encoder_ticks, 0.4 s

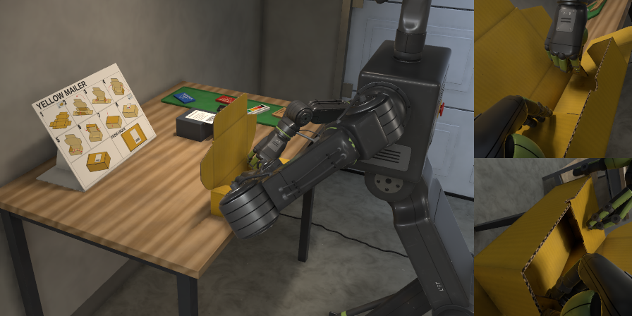R joints 22 40 -48 120 38 -59 -44, 412 -101 844, 52 -12 -85, 4 99 -12, 0, tips 15 36 124, 21 50 126, 4 45 122, -11 44 119, -28 49 109. L joints 59 58 -102 133 6 -42 64, 345 92 867, 15 -15 -98, -71 67 -21, 96, tips 15 12 123, 21 -105 124, 4 -107 125, -12 -105 122, -28 -103 103. Torso joints 463. Base. Camera -104 1194 1655, 36 -80 -48, -91 -42 1
2293,2504,1503,3409,2481,1376,1552,0,15,36,124,21,50,126,4,45,122,-11,44,119,-28,49,109,2722,2704,888,3557,2122,1567,2771,96,15,12,123,21,-105,124,4,-107,125,-12,-105,122,-28,-103,103,463,0,0,2048

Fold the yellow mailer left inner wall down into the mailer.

2288,2501,1493,3391,2489,1382,1544,0,20,73,106,18,28,115,5,40,120,-11,43,119,-28,49,109,2745,2711,867,3541,2125,1611,2750,93,15,7,124,21,-100,125,4,-102,125,-13,-101,122,-28,-99,105,462,0,0,2048
